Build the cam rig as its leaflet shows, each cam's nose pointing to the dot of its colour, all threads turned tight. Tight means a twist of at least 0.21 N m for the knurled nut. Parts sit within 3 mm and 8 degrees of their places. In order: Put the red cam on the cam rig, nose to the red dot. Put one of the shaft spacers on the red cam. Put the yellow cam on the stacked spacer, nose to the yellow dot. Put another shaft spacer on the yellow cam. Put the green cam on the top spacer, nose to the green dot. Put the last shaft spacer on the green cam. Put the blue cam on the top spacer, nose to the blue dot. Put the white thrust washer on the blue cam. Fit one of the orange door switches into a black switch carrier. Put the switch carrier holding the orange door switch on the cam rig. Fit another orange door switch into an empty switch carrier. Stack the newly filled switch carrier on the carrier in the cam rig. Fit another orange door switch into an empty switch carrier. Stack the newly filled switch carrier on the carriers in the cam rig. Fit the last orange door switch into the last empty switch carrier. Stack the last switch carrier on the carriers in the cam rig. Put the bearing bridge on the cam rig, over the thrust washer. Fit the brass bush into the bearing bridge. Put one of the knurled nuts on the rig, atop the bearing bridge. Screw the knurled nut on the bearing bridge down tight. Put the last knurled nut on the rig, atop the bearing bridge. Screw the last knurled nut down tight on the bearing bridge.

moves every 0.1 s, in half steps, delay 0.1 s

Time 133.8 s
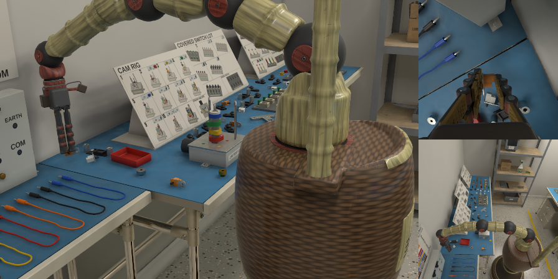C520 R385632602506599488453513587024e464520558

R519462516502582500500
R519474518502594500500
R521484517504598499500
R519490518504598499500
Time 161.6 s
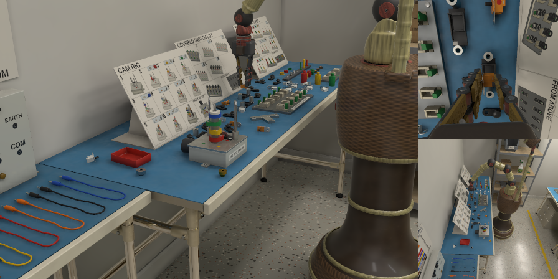C520 R535634783500600499412500548024e593486744

hold
R499510496
R498526492
R498538492
R499538494502502500500
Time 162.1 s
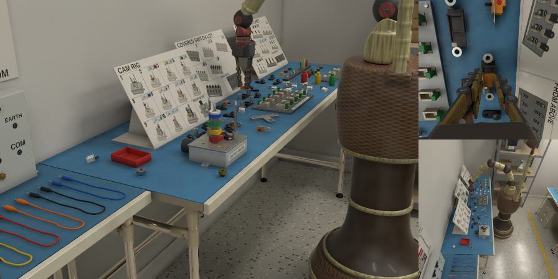C520 R534637782500600499412501548024e591489745

R499528496
R500516498
hold
hold
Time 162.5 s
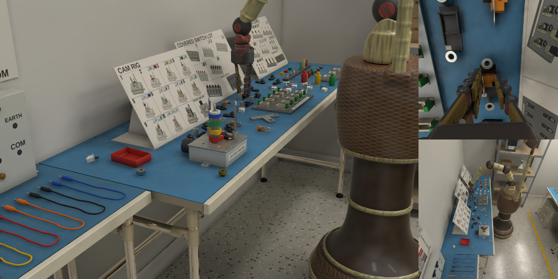C520 R534643781501600500413501549024e589492745

hold
hold
R502498500500500502510
R502498500500500502507
hold
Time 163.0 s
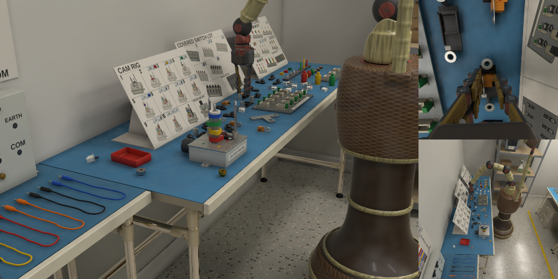C520 R534643781500600500413500549024e589492745

hold
hold
R502496500
R502494500
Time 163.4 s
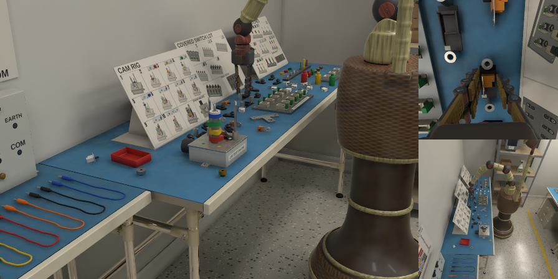C520 R534643781500600500413500549032e589492745

R502484500
R502472500500498500500
R502452501500494500500
R505438505500486500500
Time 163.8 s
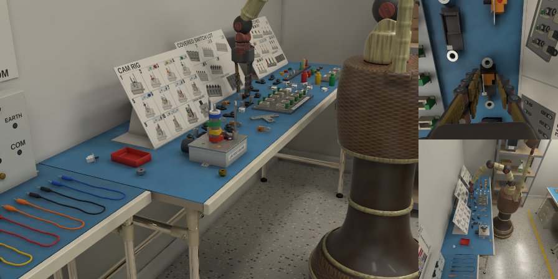C520 R534639781500600500412500547031e591489744

R513438517500460500500
R518450529498432500500
R522470538498412499500
R523486542500404500500
